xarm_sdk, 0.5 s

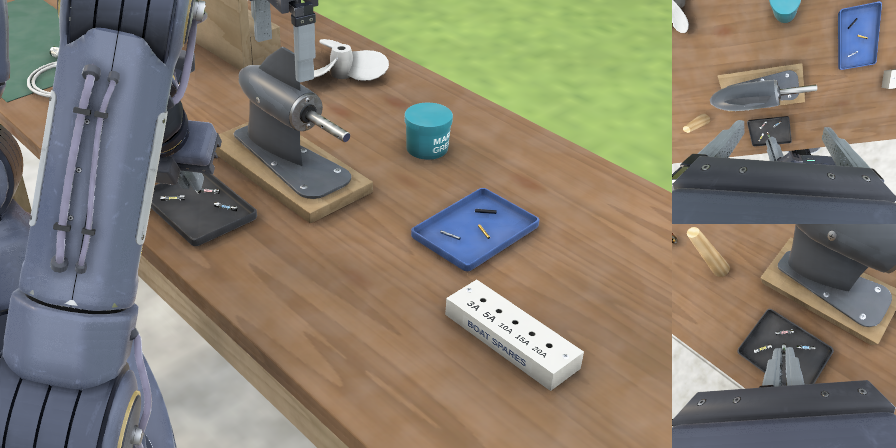R 320 227 57, 32 38 -87, 76 -64 0, 5. L 448 200 222, 0 0 -100, 0 -100 0, 110. Camera 37 -758 744, 36 71 -60, 89 -46 -2
right.set_servo_cartesian([319.9, 226.9, 57.2, 180.0, -30.0, 49.9])
right.set_gripper_position(38)
left.set_servo_cartesian([447.5, 200.0, 221.5, 179.9, 0.1, 0.0])
left.set_gripper_position(850)

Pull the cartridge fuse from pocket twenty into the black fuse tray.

right.set_servo_cartesian([317.7, 224.7, 42.8, 180.0, -30.0, 49.9])
right.set_gripper_position(193)
left.set_servo_cartesian([447.5, 199.9, 221.5, 180.0, 0.1, 0.0])
